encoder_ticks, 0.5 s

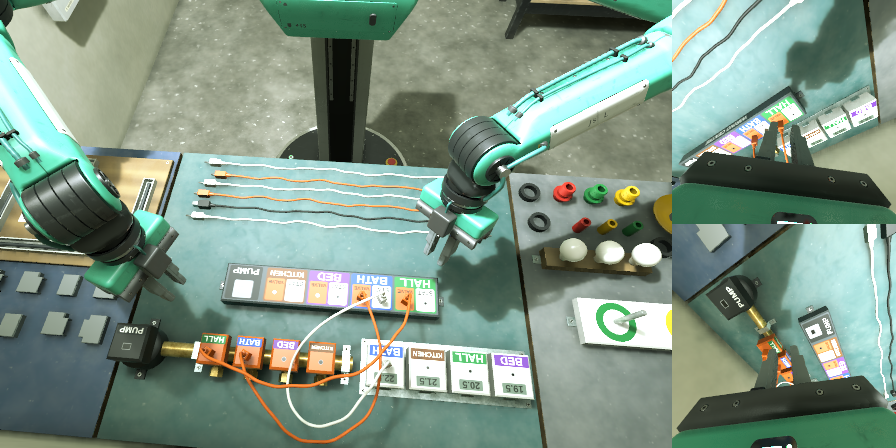R joints 103 39 -108 85 103 -68 -29, 700 -217 174, 14 18 -97, -94 33 -8, 19. L joints 104 47 -112 113 77 -63 23, 601 202 132, 33 -9 -94, 69 71 17, 19. Torso joints 652. Base. Camera 858 50 747, -44 -3 -90, -7 100 0
3225,2497,815,3014,3222,1272,1718,19,3229,2587,770,3332,2930,1336,2313,19,652,0,0,2048

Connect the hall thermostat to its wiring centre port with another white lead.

3294,2462,735,3122,3155,1146,1803,19,3301,2530,739,3315,3038,1149,2167,19,654,0,0,2048
